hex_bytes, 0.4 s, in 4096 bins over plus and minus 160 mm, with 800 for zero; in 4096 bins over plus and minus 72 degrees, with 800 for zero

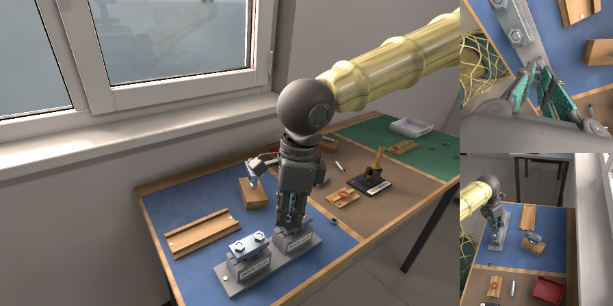R 117 359 355, 0 100 -1, 17 1 98, 15. Camera 465, 0 51 86, 100 1 0

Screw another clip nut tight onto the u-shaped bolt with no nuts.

8027FC7FA7FF800D26EAA
